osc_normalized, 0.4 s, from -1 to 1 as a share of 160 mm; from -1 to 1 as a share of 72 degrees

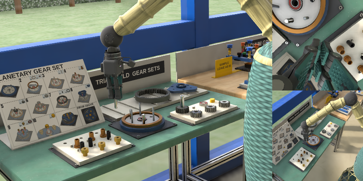R 775 -55 163, 1 0 -100, -30 95 0, 4. Camera -224 1076 615, 59 -75 -28, -79 -61 -6

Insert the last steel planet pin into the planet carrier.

[-0.191, -0.531, -0.062, -0.003, 0.004, 0.046, 1.00]
